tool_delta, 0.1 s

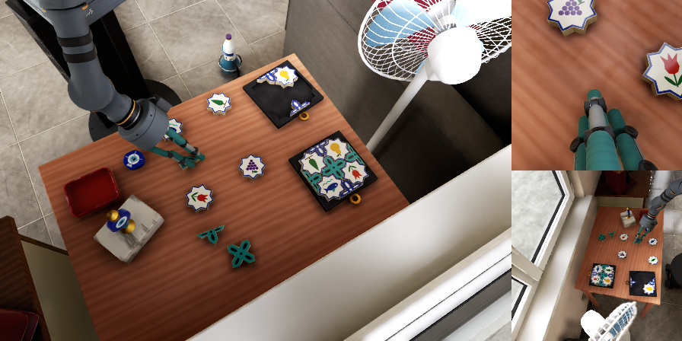R -142 807 377, 55 83 -9, 28 -28 -92, 24. Base. Camera 836, 2 92 39, 100 -2 0

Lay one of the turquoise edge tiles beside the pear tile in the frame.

R499499502500500500500 B500500500
